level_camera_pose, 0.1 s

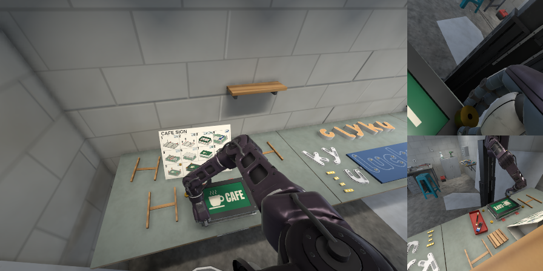R 2 708 229, 0 100 0, 40 0 -92, 19, tips 12 22 104, 21 55 106, 5 53 105, -8 33 53, -18 33 47. Base. Head -28 42. Camera 1605, 0 67 74, 100 0 0
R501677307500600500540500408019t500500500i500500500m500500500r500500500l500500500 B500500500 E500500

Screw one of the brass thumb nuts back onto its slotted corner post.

R501677307500600500489500401004t502511497i499493498m500495498r500500498l501500498
